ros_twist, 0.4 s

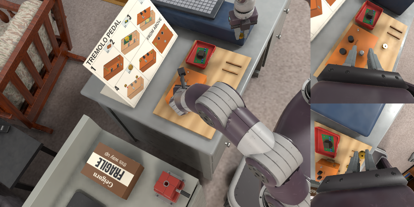R 399 -356 901, 0 0 -100, -82 -57 1, 20. L 495 -88 849, 23 -64 -73, -94 -33 0, 34. Base. Camera 186 362 1827, 37 -29 -88, -86 -48 -19

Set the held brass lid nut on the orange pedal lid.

right_twist: {linear: {x: 0.135, y: 0.180, z: -0.018}, angular: {x: -0.01, y: -0.01, z: 0.69}}
right_gripper: {position: 0.000}
left_twist: {linear: {x: -0.061, y: 0.157, z: 0.088}, angular: {x: 0.00, y: 0.00, z: 0.01}}
left_gripper: {position: 0.034}
cmd_vel: {linear: {x: 0.000, y: 0.000}, angular: {z: 0.000}}
